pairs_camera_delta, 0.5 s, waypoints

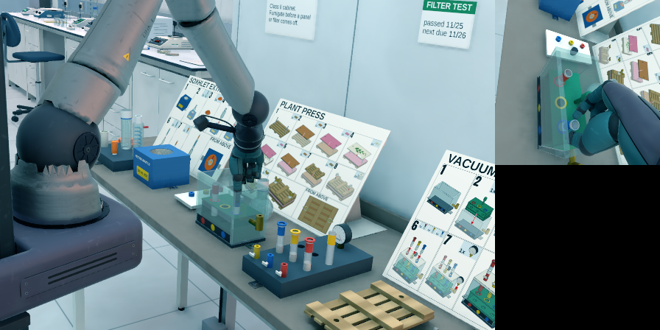R -24 68 1306, -6 98 18, -2 -18 98, 10, tips 15 29 124, 16 63 125, 7 45 62, -10 43 56, -22 42 50. Base. Camera 1340, 7 -95 -29

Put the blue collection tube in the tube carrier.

position x=+1 y=-12 z=-4 grip=+5 thumb thumb_x=+0 thumb_y=-4 thumb_z=+0 index index_x=+0 index_y=+4 index_z=+0 middle middle_x=+0 middle_y=-2 middle_z=+10 ring ring_x=+0 ring_y=-3 ring_z=+8 little little_x=+1 little_y=-3 little_z=+8 | base forward=+0 left=+0 turn_left=+0.0
